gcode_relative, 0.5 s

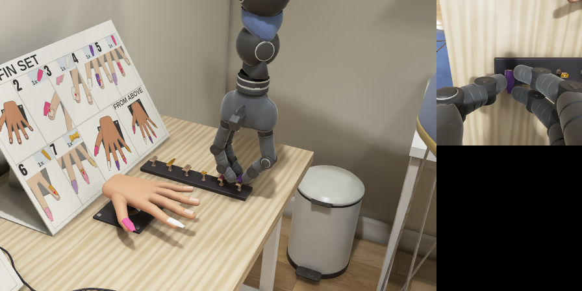R 541 -83 49, 5 1 -100, 85 -52 4, 6, tips 0 -14 177, 15 15 178, -15 14 178. Base. Camera 671 780 599, -8 -87 -49, -100 7 4

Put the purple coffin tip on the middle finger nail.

G91 G1 X12.6 Y18.1 Z30.7 A16.4 B-10.0 C-13.2 S2.4
